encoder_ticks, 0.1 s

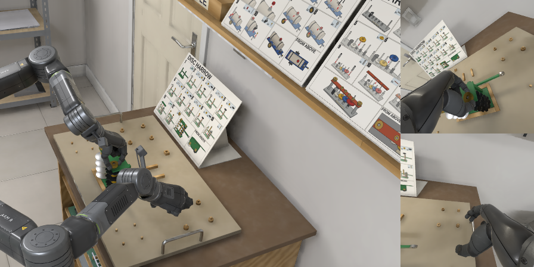R joints 122 67 -114 106 -105 50 -106, 562 -304 162, 14 40 -91, 94 -34 0, 69, tips 15 5 124, 24 89 125, 6 89 125, -10 41 66, -21 39 60. L joints 113 7 -98 99 69 -90 103, 484 -55 151, 0 0 -100, -98 -19 0, 10, tips 18 -30 124, 15 -65 125, 6 -43 71, -10 -40 63, -21 -39 57. Torso joints 216. Base. Camera 64 -1255 1157, 43 71 -56, 88 -46 9
3441,2815,752,3255,851,2617,846,69,15,5,124,24,89,125,6,89,125,-10,41,66,-21,39,60,3339,2128,938,3177,2837,1025,3224,10,18,-30,124,15,-65,125,6,-43,71,-10,-40,63,-21,-39,57,216,0,0,2048

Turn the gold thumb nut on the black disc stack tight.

3440,2815,752,3254,852,2616,845,70,15,4,124,24,89,125,6,88,125,-10,41,66,-21,39,59,3309,2232,963,3238,2810,1207,2915,0,16,-41,120,17,-55,123,6,-43,68,-10,-40,60,-20,-39,54,216,0,0,2048
